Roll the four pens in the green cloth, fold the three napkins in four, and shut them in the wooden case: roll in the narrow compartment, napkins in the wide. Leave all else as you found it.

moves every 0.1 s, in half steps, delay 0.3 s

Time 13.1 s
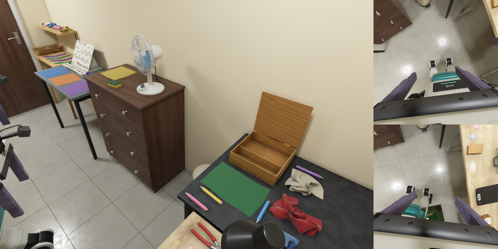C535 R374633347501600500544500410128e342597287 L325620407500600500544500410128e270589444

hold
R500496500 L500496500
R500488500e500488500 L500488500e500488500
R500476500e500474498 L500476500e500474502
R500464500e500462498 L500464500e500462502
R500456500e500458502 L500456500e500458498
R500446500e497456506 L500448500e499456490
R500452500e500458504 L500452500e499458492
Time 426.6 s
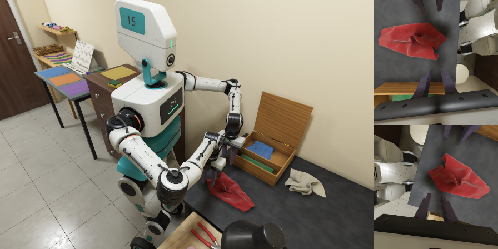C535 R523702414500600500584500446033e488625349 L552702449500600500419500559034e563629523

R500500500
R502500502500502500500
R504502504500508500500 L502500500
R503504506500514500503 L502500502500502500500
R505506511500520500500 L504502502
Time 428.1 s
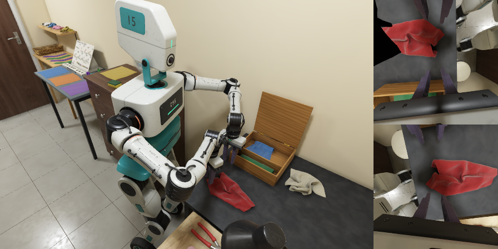C535 R525707423499600500548500412036e493631356 L555703452500600500422500563034e562629526

R508510515500530500503e510504515 L506502505500502500500
R508510515500528500500 L506502505
R509508511500526500500 L504502504500502500500
R507506511500522500500 L504502502
R505506509500518500500 L504502502
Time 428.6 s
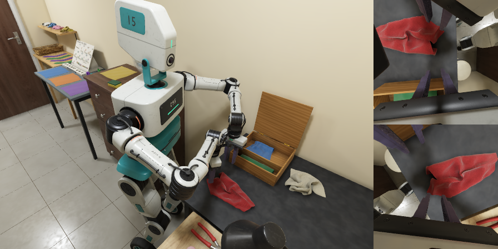C535 R527710428499600500518500402036e496635360 L556704453500600500424500564034e562629528

hold
R500500502
hold
hold
R500514500
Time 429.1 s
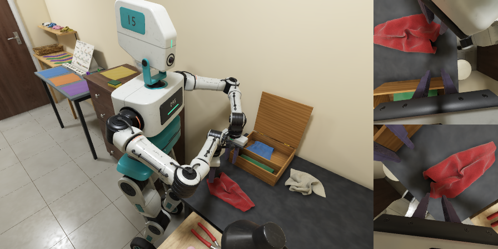C535 R529711430499600500500500400039e497637363 L557704454500600500424500565034e562629529

R500528500
R500532500
R500526500
R500522500
R500518500
hold
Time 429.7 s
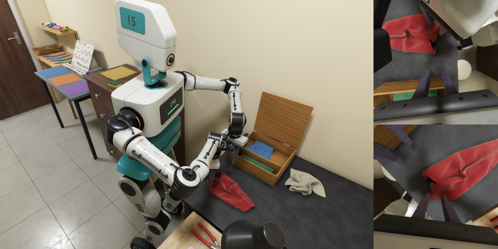C535 R529716430499600500500500400039e496639363 L557704454500600500424500565034e562629529

R500502500500502498497
R500502500
R500502500500500500500
R500502500500500502508
hold
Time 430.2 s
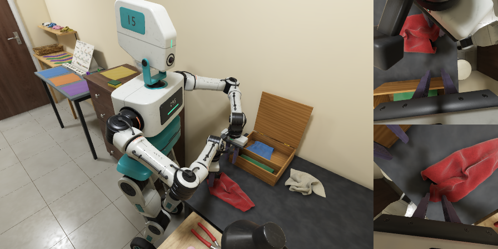C535 R529719430500600500500500400039e496641364 L557704454500600500424500565034e562629529

R500502500500500500500
hold
hold
hold
hold
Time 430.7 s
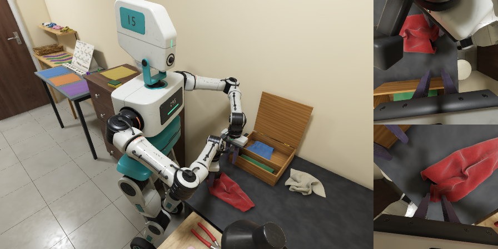C535 R529719430499600500500500400036e496641364 L557704454500600500424500565034e562629529

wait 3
R500504500
hold
hold
R500506500
hold
hold
R500506500500500500496
hold
R500504500500500500495
hold
R500506500500500502490
hold
R498504498500500500505
hold
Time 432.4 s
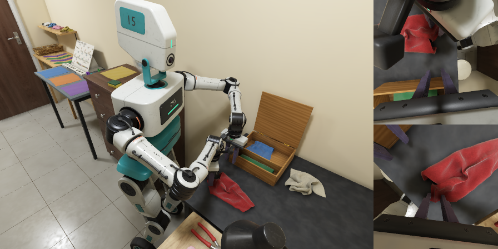C535 R529719430500600500500500400032e496641364 L557704454500600500424500565034e562629529

R498506498
hold
R500506500500500502494
hold
hold
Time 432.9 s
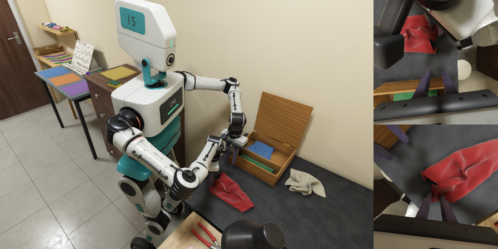C535 R529719430500600500500500400029e496641364 L557704454500600500424500565034e562629529

hold
R498506498
hold
R498504498500500500495
hold
hold
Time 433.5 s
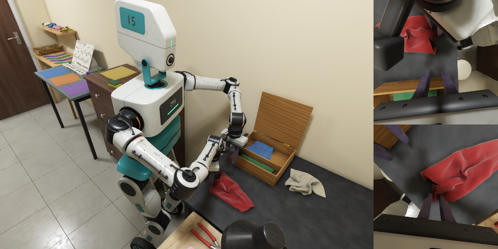C535 R529719430499600500500500400023e496641364 L557704454500600500424500565034e562629529

R498506500
R498506500500500502495
hold
hold
hold
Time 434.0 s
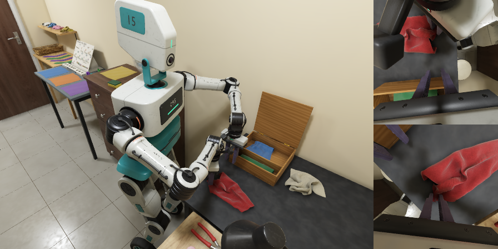C535 R529719430500600500500500400014e496641364 L557704454500600500424500565034e562629529

R500504500500500500496
hold
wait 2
R498504498500500500497
hold
R500504500500500502504
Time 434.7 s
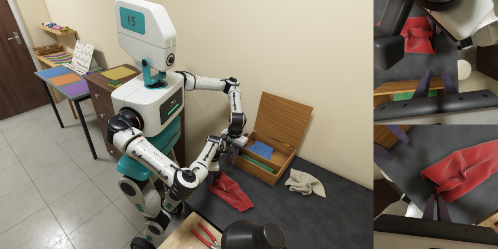C535 R529719430500600500500500400010e496641364 L557704454500600500424500565034e562629529

hold
R500504500500500500495
hold
hold
hold
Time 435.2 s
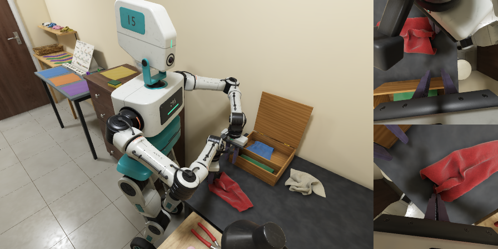C535 R529719430499600500500500400004e496641364 L557704454500600500424500565034e562629529

hold
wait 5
R496496500500496502500
R494488501500494502500
R494480501500494500500 L498502500
R492476499500494500500 L498502498
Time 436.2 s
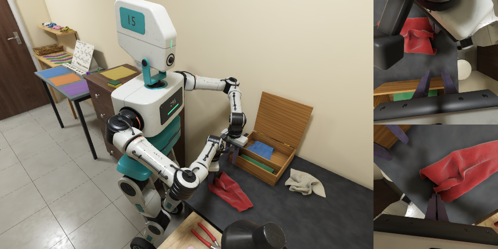C535 R529719430500600500500500400002e496641364 L557704454500600500424500565034e562629529

R490476497500492500500 L498502498
R488478497500490500500 L498502498
R487480494500484500500 L496502496
R485484490500478500500 L494502495500502500500
R481488486500472500500 L494502495
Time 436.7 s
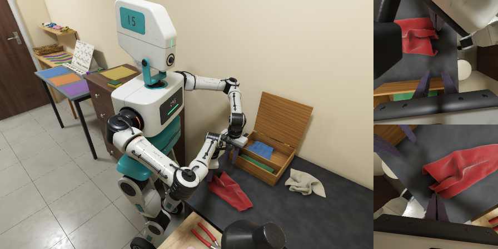C535 R527714430499600500506500400002e496638362 L557704454500600500424500565034e562629528

R478490481500466502500 L493502493500502500500
R477492475500464502500 L491502491500502500500
R477492471500466500500 L491502491500502500500
R475494471500468500500 L493502491500502500500
R473494469500468502500 L491502491
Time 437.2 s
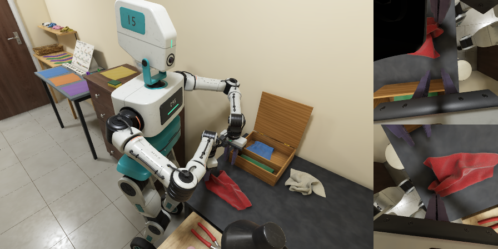C535 R522710427499600500528500404002e494635358 L556705452500600500425500566034e562630527

R475496469500472502500e477480471 L491504491500502500500
R477498469500476500500 L491502491
R481500472500478500500 L493502491
R483500476500482500500 L495502493
R489500487500490500500
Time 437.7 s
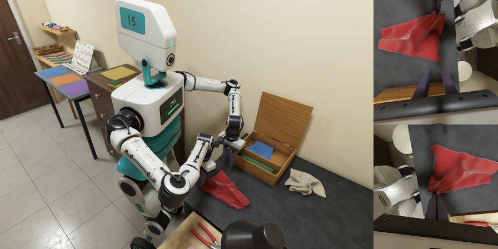C535 R516708419499600500556500417002e488631350 L553706450500600500426500567034e562631524

L498500498500502500500
hold
L500500500
hold
R504490502 L502498502
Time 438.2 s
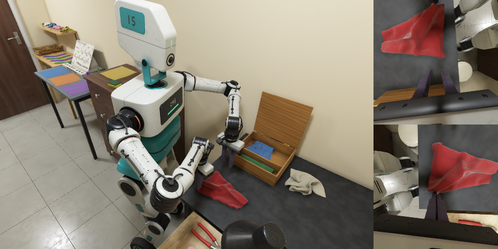C535 R512708414500600500566500425002e483630346 L552706448500600500427500568034e563631522

R510476505500498500500 L504496504
R515464508500496500500 L505496507
R517456508 L507494509
R519448508500496500500 L507494511
R521444508 L507492511
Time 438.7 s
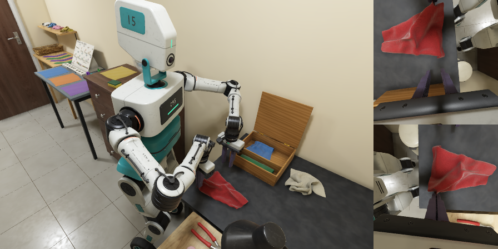C535 R514705414500600500567500425002e484629346 L552705449500600500427500568034e563631523

R523438509500496500500 L509492509
R523434509500496500500 L509492509e501488508
R523430509500496500500 L509492509
R523426509500496500500 L509492507
R523424507500496500500e513454513 L511490505
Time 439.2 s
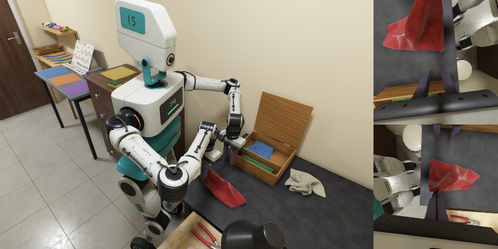C535 R519689417500600500569500428002e488621349 L555704451500600500427500568034e562630526

R524426505500496500500e511454513 L511490505
R522426500 L511492505
R522428498500498500500 L510492503
R521432496 L510492501
R521434494500498500500 L510492501
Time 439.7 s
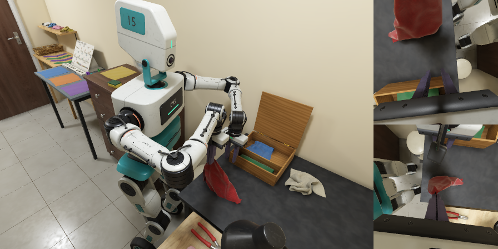C535 R526669419500600500572500430002e491610352 L557701453500600500427500568034e562627528

R519440492e499462508 L508494501
R517446492500498500500e493450507 L508494499
R513452493e491452507 L508494499
R513458493500498498500 L506496499
R509470495
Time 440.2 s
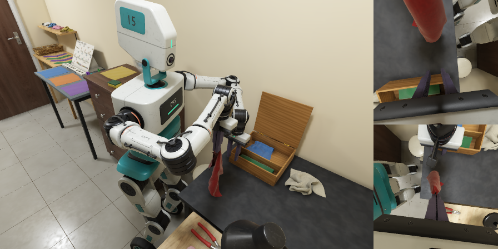C535 R531651417499600500573500431002e492600355 L560699454500600500427500568034e562626529

hold
L500500500
R500500500
hold
hold
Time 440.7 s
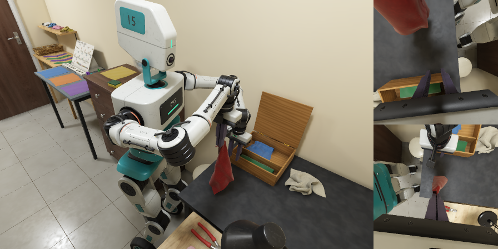C535 R533643416500600500573500432002e491593356 L561698454500600500427500568034e563626529

hold
hold
hold
hold
hold
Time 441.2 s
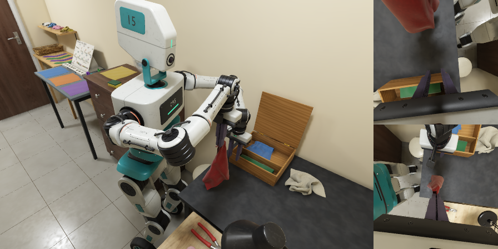C535 R533643416500600500573500432002e491593356 L561698454500600500427500568034e563626529

hold
hold
hold
hold
hold
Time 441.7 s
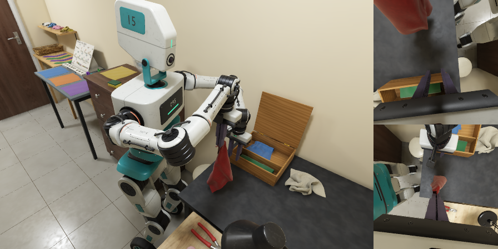C535 R533643416500600500573500432002e491593356 L561698454500600500427500568034e563626529

hold
hold
hold
hold
hold
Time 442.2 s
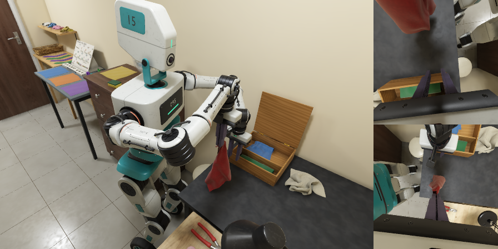C535 R533643416500600500573500432002e491593356 L561698454500600500427500568034e563626529

hold
hold
hold
hold
hold
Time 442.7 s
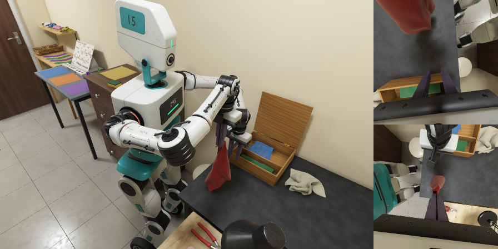C535 R533643416500600500573500432002e491593356 L561698454500600500427500568034e563626529

hold
hold
hold
hold
hold
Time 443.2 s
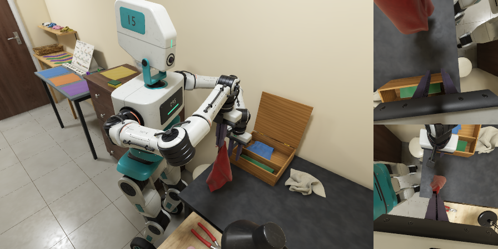C535 R533643416500600500573500432002e491593356 L561698454500600500427500568034e563626529

hold
hold
hold
hold
hold
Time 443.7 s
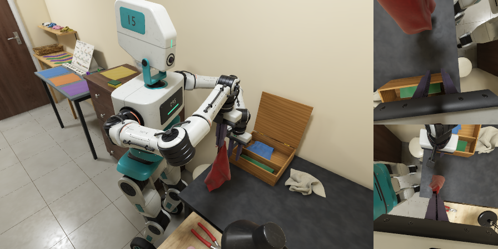C535 R533643416500600500573500432002e491593356 L561698454500600500427500568034e563626529

hold
hold
hold
hold
hold
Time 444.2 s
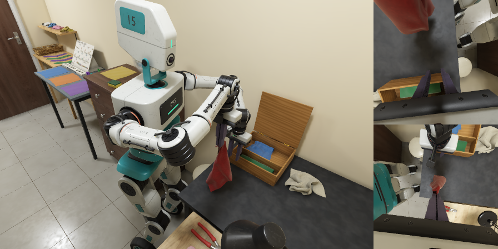C535 R533643416500600500573500432002e491593356 L561698454500600500427500568034e563626529

hold
hold
hold
hold
hold
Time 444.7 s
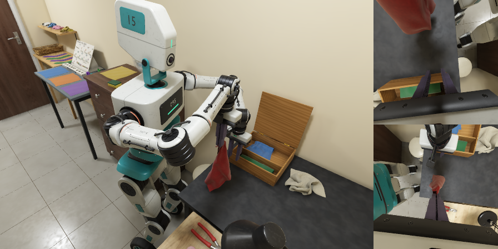C535 R533643416500600500573500432002e491593356 L561698454500600500427500568034e563626529

hold
hold
hold
hold
hold
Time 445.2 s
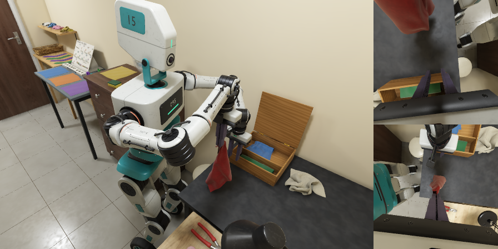C535 R533643416500600500573500432002e491593356 L561698454500600500427500568034e563626529

hold
hold
hold
hold
hold
hold
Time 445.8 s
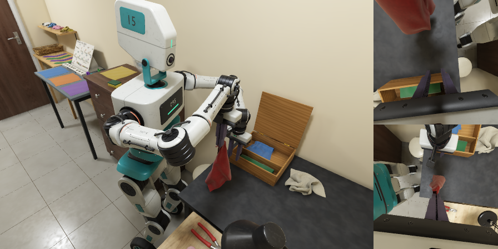C535 R533643416500600500573500432002e491593356 L561698454500600500427500568034e563626529

R505500531
R507500561
R508498571
R509498565
R510500553
R511500543
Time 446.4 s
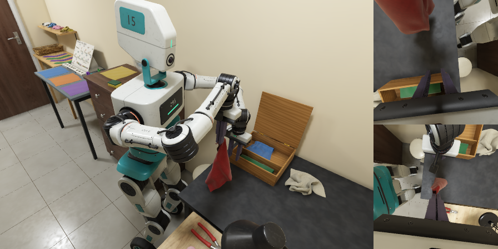C535 R534643423500600500573500432002e495592361 L561698453500600500427500568034e563626529

R511500531
R508502517
R510518485e495504489
R511532457
R513530439
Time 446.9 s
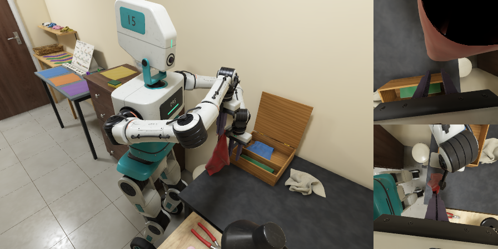C535 R536643436500600500573500432002e501591372 L561698454500600500427500568034e563626529

R516524431
R516522429
R516522427
R518528426
R518532428
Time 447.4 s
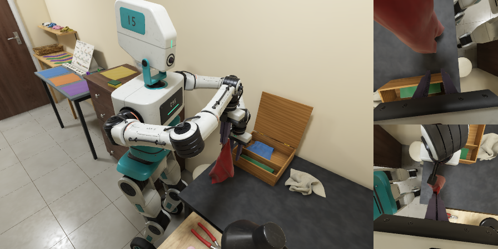C535 R540649425500600501573500432002e498595364 L561698454500600500427500568034e563626529

R516536431
R515540433e477516471
R515548435
R515552439
R512556445
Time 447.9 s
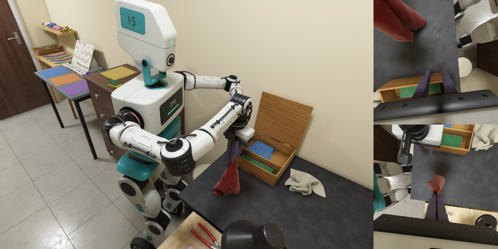C535 R545657406500600500573500432002e492602354 L561698454500600500427500568034e563626529

R514556449
R511558453
R511560457
R510560461
R508558465
